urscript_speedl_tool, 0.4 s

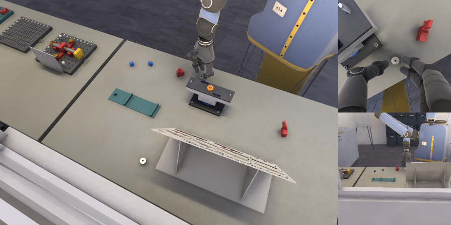R 105 845 737, 0 100 0, -43 0 90, 29, tips 0 -26 176, 15 25 178, -15 25 178. Base. Camera 1746, -5 85 52, 100 6 0

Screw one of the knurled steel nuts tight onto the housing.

speedl(in_tool([0.001, 0.002, 0.007, -0.01, 0.01, -0.01]), a=5)
rq_move(207)
set_thumb([0.000, 0.000, 0.000])
set_index([0.000, 0.000, 0.000])
set_middle([0.000, 0.000, 0.000])
set_base([0.000, 0.000, 0.000])
